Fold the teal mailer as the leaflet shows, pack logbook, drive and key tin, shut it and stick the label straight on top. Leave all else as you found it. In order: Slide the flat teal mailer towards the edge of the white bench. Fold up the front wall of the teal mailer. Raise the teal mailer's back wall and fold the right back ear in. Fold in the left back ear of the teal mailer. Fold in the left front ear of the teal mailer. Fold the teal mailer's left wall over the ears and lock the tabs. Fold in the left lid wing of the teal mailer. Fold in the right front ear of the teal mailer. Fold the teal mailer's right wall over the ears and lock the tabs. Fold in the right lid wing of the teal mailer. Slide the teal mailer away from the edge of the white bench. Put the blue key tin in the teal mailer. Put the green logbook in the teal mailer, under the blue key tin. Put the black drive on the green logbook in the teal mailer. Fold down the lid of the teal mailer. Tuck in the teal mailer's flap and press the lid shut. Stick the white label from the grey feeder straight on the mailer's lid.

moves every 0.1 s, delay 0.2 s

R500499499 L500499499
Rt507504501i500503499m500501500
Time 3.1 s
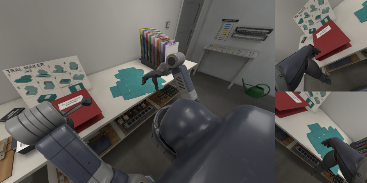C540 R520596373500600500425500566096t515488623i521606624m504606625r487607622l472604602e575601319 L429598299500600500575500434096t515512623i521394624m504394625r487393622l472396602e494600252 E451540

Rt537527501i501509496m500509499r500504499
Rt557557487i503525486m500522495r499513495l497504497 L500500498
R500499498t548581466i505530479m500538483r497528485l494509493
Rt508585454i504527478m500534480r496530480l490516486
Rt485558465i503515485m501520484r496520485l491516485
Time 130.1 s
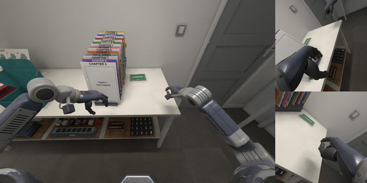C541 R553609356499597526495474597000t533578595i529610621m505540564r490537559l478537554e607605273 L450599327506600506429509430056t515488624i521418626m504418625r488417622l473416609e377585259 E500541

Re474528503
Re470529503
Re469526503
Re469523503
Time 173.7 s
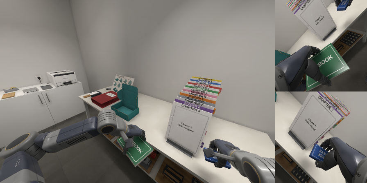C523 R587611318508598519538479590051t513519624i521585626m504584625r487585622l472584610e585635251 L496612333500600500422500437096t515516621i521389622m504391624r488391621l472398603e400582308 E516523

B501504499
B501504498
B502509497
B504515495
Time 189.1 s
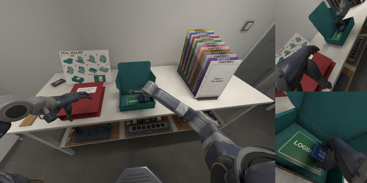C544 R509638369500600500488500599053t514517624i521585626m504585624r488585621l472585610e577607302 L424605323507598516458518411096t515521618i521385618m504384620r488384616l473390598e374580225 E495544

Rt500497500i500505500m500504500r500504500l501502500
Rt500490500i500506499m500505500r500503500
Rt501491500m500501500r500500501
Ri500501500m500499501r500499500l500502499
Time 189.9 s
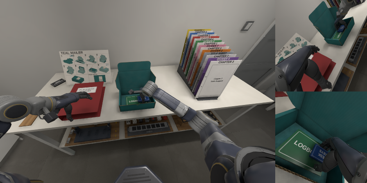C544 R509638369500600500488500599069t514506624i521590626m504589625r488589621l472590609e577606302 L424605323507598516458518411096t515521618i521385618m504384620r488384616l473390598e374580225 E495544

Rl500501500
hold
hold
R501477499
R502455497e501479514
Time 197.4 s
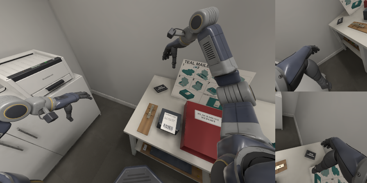C544 R546571381502600501469500595092t515494625i521600626m504600626r487601622l472600604e591571309 L424605323507598516458518411096t515521618i521385618m504384620r488384616l473390598e374580226 E495544

R505546519501497498500e498521497
R505545520502497498500e496522497
R504545520502496498500e494519499
R505546520501496498500
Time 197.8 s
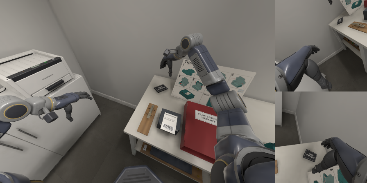C544 R549592390505600502464500593092t515494625i521600626m504600626r487601622l472600604e590581308 L424605323507598516458518411096t515521618i521385618m504384620r488384616l473390598e374580225 E495544

R505545520501497498500
R505545520501497498500
R505542518502497498500
R503526510
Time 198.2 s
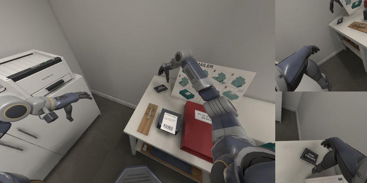C544 R551612400508600503458500591092t515494625i521600626m504600626r487601622l472600604e586588308 L424605323507598516458518411096t515521618i521385618m504384620r488384616l473390598e374580225 E495544

R501508503501499499500
hold
hold
hold
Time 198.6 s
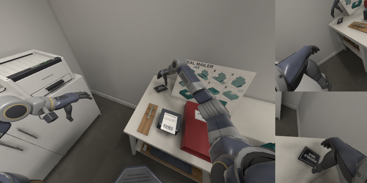C544 R552622404510599505456500590092t515494625i521600626m504600626r487601622l472600604e584590308 L424605323507598516458518411096t515521618i521385618m504384620r488384616l473390598e374580225 E495544

hold
hold
R500498499
hold
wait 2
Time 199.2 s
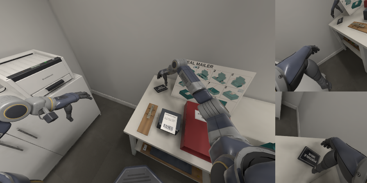C544 R552621404510599505456500590092t515494625i521600626m504600626r487601622l472600604e584590308 L424605323507598516458518411096t515521618i521385618m504384620r488384616l473390598e374580225 E495544

R500516500
R500533500
R500540500500499501500e496514496
R501538500
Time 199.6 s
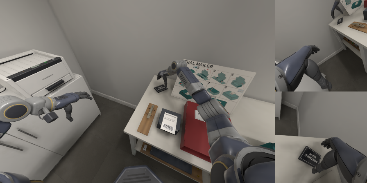C544 R551628405510599505456500590092t515494625i521600626m504600626r487601622l472600604e583593307 L424605323507598516458518411096t515521618i521385618m504384620r488384616l473390598e374580225 E495544

R501529499
R500519499
R500509499
hold
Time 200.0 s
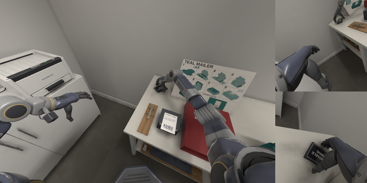C544 R551642405509599505455500589092t515494625i521600626m504600626r487601622l472600604e581598306 L424605323507598516458518411096t515521618i521385618m504384620r488384616l473390598e374580225 E495544

R501501499
Rt500503500i500496500m500496500r500496500l500497502
Rt500510500i500489500m500488500r500488500l500490504
Rt500511500i500489500r500488500
Rt500510500i500488500m500488500r500488500l500493503
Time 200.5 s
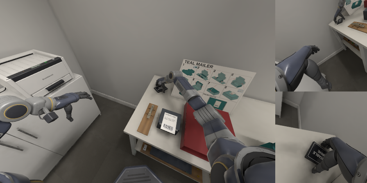C544 R551642405509599505455499589084t515497625i521596625m504595625r487595622l472596607e581598306 L424605323507598516458518411096t515521618i521385618m504384620r488384616l473390598e374580225 E495544

Rt500510500i500488500m500494500r500495500l500491501
Rt500511500i500495500m500495500r500495500l500493501
Rt500499500i500495500m500501500r500499500
Rt500504500i500497500m500498499l500499500
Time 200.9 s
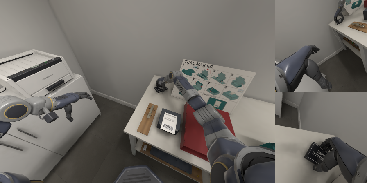C544 R551642405509599505455499589067t515504625i521587625m504586626r487585622l472584610e581598306 L424605323507598516458518411096t515521618i521385618m504384620r488384616l473390598e374580226 E495544

Rt500515500i500491500m500495499r500498500
Rt501526498i500487500m500492499r500497500
Rt501527497i500486499
Rt501527497i500485499m501491499r500496500l500499500
Ri500484499m501490499l500498500
hold
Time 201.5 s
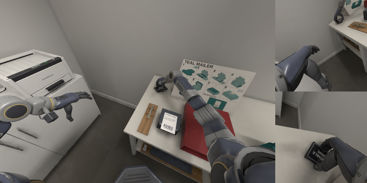C544 R551642405509599505455499589065t515506625i521586625m504586625r487585622l473581610e581598306 L424605323507598516458518411096t515521618i521385618m504384620r488384616l473390598e374580226 E495544

hold
R501491498
R501478498
R501463500
R500455499
R500449498e505475509
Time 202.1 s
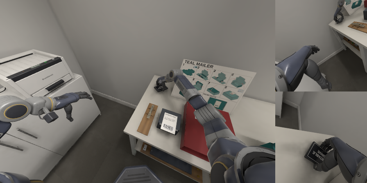C544 R552636405509599505455500589064t516506625i521585625m504586625r487585622l472581610e582595306 L424605323507598516458518411096t515521618i521385618m504384620r488384616l473390598e374580225 E495544

R500450499
R500468499
R499489499
hold
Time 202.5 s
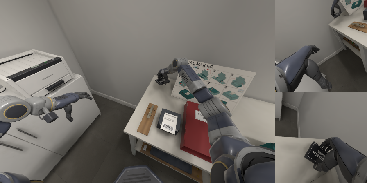C544 R552616405509599505455499589064t516506625i521585625m504585625r487585622l472581610e584586310 L424605323507598516458518411096t515521618i521385618m504384620r488384616l473390598e374580225 E495544

R501499499
hold
hold
hold
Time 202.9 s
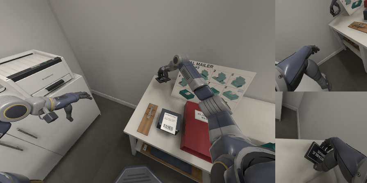C544 R551615405509599505455500589064t516506625i521585625m504585625r487585622l472581610e584586309 L424605323507598516458518411096t515521618i521385618m504384620r488384616l473390598e374580225 E495544

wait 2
R488498481
R475496462500499500500
R471495455500498500500
R471495456500498500500e509512489
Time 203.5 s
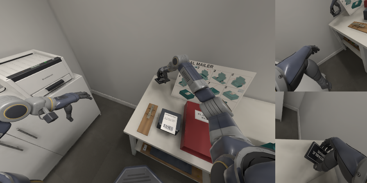C544 R546614397509599505455500589064t516506625i521585625m504585625r487585622l472581610e587590306 L424605323507598516458518411096t515521618i521385618m504384620r488384616l473390598e374580225 E495544

R470496457500498500500t499527497r501496500
R470496457499498500500
R471496456499498500500
R471496456
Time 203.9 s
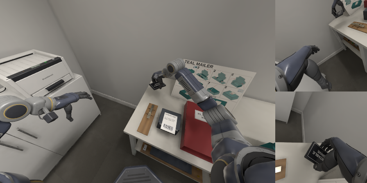C544 R533613379509599506452499588064t515506625i521585625m504585625r488585622l472581610e590595302 L424605323507598516458518411096t515521618i521385618m504384620r488384616l473390598e374580225 E495544

R470496457499498500500e496505500
R470495457e495502502
R471496457499498500500e492502504
R471496457500498500500e489502506
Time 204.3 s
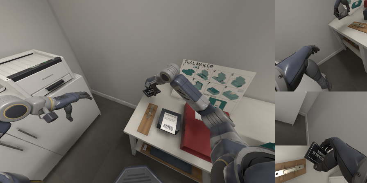C544 R520611360509599506450500587064t515506625i521585625m504586625r488585622l472581610e588598301 L424605323507598516458518411096t515521618i521385618m504384620r488384616l473390598e374580225 E495544

R471496457500498500500e486501508
R471495457e482498511
R471496457499498500500
R473496461
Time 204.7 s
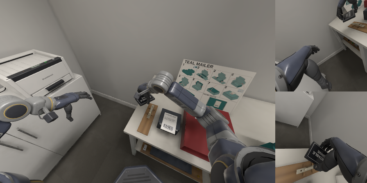C544 R507610341509599506448499585064t515506625i521585625m504586625r488585622l472581610e582599305 L424605323507598516458518411096t515521618i521385618m504384620r488384616l473390598e374580226 E495544

R484497476500499500500
R495498491
hold
hold
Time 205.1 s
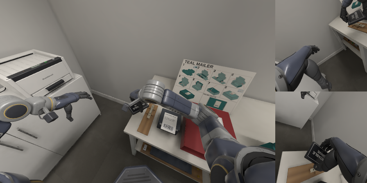C544 R499609330509599506446500584064t515506625i521585625m504586625r488585622l472581610e576598308 L424605323507598516458518411096t515521618i521385618m504384620r488384616l473390598e374580226 E495544

hold
hold
B498498499
B493492494
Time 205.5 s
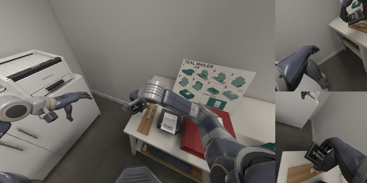C544 R499609331509599506446500584064t515506625i521585625m504586625r488585622l472581610e576598308 L424605323507598516458518411096t515521618i521385618m504384620r488384616l473390598e374580226 E495544

B485484487
Rt501527497m499491499 B477476480
B470468474
B464462469
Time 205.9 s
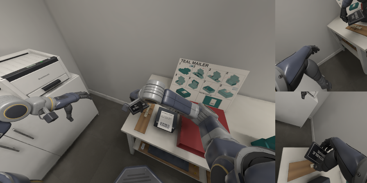C544 R500609330509599506446500584064t515506625i521585625m504586626r488585622l472581610e577598307 L425605322508598516458518411096t515521618i521385618m504384620r488384616l473390598e375580224 E495544

B460458466
B457456464
B456454462
B455454461
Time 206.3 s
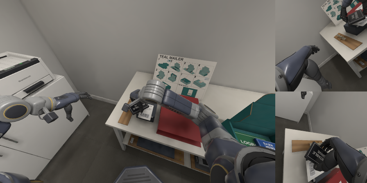C544 R499609330509599506446500584064t515506625i521585625m503585626r488585622l472581610e576598308 L425605323507598516458518411096t515521618i521385618m504384620r488384616l473390598e374580225 E495544

B457455463
B460458466
B464462469
B469468473
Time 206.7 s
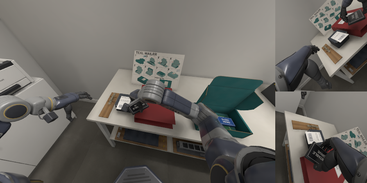C544 R499608331509599506446500584064t515506625i521585625m503585626r488585622l472581610e575598308 L424605323507598516458518411096t515521618i521385618m504384620r488384616l473390598e373580226 E495544

B476475479
B484483486
B492491493
B498495497
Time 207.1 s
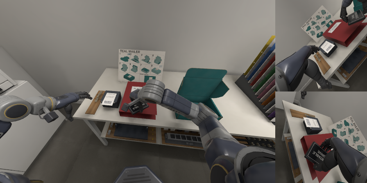C544 R499609331508599506446499584064t515506625i521585625m503585626r488585622l472581610e575598309 L424605324507598516458518411096t515521618i521385618m504384620r488384616l473390598e373580227 E495544

B500490496
B500478493
B499466489
B499455486
